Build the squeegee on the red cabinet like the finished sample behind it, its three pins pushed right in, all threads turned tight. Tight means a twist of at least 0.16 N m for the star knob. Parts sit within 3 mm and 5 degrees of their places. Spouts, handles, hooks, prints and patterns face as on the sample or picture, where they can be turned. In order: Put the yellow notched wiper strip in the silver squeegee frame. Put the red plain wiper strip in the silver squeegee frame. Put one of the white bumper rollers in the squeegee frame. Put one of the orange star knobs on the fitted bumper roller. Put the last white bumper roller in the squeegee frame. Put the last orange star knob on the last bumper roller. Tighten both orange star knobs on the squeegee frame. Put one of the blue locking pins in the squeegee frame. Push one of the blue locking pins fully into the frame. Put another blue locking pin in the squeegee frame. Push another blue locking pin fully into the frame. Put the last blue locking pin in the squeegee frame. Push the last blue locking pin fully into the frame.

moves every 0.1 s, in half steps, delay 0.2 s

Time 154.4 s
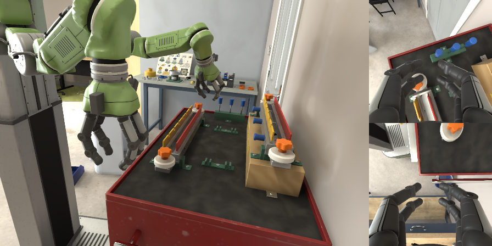C522 R469559345500600501598501479035t519474647i518526647m482525647r482475647e414519394 L532561484530585543582500443029t518522647i518478647m482478646r482522646e443515491

R448484427500476500500 L521512502520502483500
R451488434498478501500 L512510503515502490500
R460488447497482500500 L505504504508500494500
R471490467497488500500 L501500504
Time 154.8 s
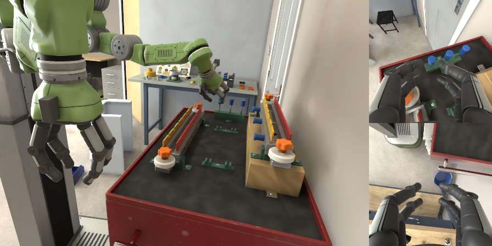C522 R458556328500600501600500498035t519474647i518526647m482525647r482475647e412516386 L538564485540572557582500443029t518522647i518478647m482478646r482522646e444520486

R483496483498494501500
hold
hold
R498498504500500500500 L498500501
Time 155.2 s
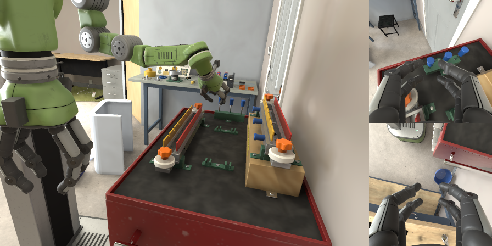C522 R454555323500600500600500503035t519474647i518526647m482525647r482475647e412515384 L538564485540571558582500443029t518522647i518478647m482478646r482522646e445520486

hold
hold
hold
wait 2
R501498504 L499500506
